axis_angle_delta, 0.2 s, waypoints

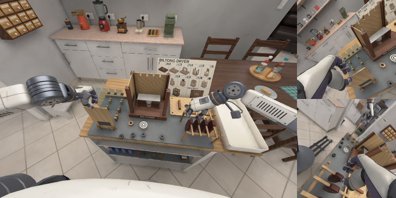R 458 -195 184, 0 0 -100, 0 100 0, 22, tips 15 28 124, 24 65 125, 6 65 125, -10 40 66, -22 39 60. L 425 312 267, 0 -1 -100, -100 0 0, 16, tips 15 -33 124, 23 -64 125, 6 -63 125, -10 -40 66, -22 -39 59. Base. Head 6 50. Camera 127 8 692, 64 7 -76, 11 -99 0

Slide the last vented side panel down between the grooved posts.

right position: 0.0 0.0 0.0; thumb: 0.0 0.1 -0.1; index: 0.0 -0.1 0.0; middle: 0.0 0.0 0.0; ring: 0.0 0.0 0.0; little: 0.0 0.0 -0.1
left position: 0.0 0.0 -3.1; rotation: -0.02 1.00 -0.04 0.4; gripper: 1.1; thumb: 0.0 -0.5 -0.1; index: 0.0 0.2 0.0; middle: 0.0 0.3 -0.1; ring: 0.0 0.0 -0.1; little: 0.0 0.0 -0.1
base: 0.0 0.0 0.0
